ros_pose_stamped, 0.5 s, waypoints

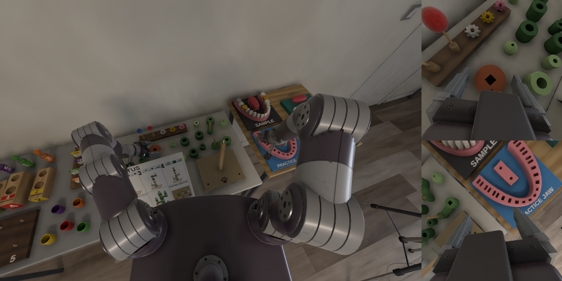R 411 -320 236, 40 -15 -90, -35 -94 0, 94. L 530 309 47, 48 -48 -73, -72 -70 -1, 94. Base. Head -4 57. Camera 13 -4 888, 55 -4 -84, -7 -100 0
right_pose: {position: {x: 0.4114, y: -0.3197, z: 0.2359}, orientation: {x: 0.960, y: -0.173, z: 0.217, w: 0.041}}
right_gripper: {position: 0.0940}
left_pose: {position: {x: 0.5298, y: 0.3088, z: 0.0467}, orientation: {x: 0.857, y: -0.364, z: 0.339, w: 0.138}}
left_gripper: {position: 0.0940}
base: {forward: 0.0000, left: 0.0000, turn_left: 0.000}
head: {pan: -0.074, tilt: 0.990}

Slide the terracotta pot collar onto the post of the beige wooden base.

right_pose: {position: {x: 0.4114, y: -0.3196, z: 0.2360}, orientation: {x: 0.960, y: -0.173, z: 0.216, w: 0.041}}
left_pose: {position: {x: 0.5299, y: 0.3086, z: 0.0260}, orientation: {x: 0.857, y: -0.363, z: 0.339, w: 0.137}}
